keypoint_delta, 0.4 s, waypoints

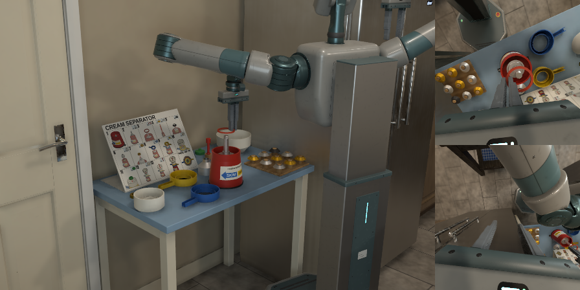R 744 264 2257, 0 100 0, -86 0 -51, 60. L 68 646 2179, -1 100 0, -86 -1 -50, 7. Base. Camera 883, 0 32 95, 100 0 0

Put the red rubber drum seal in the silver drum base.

R500500501 L501540495506501503494501496 B500500500
